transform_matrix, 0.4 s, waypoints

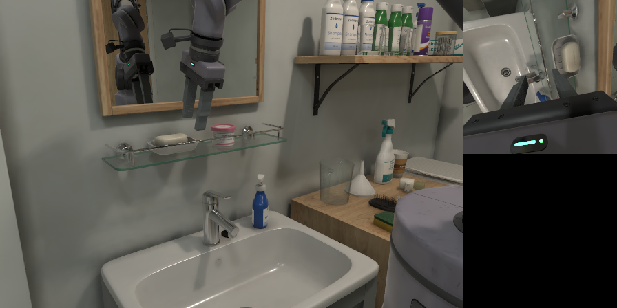R 194 -584 377, 0 -34 -94, 0 -94 34, 51. Camera 584 116 500, -56 -79 -25, -81 58 -1
matrix: 1.000 -0.003 0.005 0.194 -0.001 -0.939 -0.343 -0.584 0.006 0.343 -0.939 0.377; gripper: 0.051

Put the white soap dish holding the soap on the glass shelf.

matrix: 1.000 -0.002 0.003 0.193 -0.001 -0.943 -0.332 -0.564 0.004 0.332 -0.943 0.384; gripper: 0.110
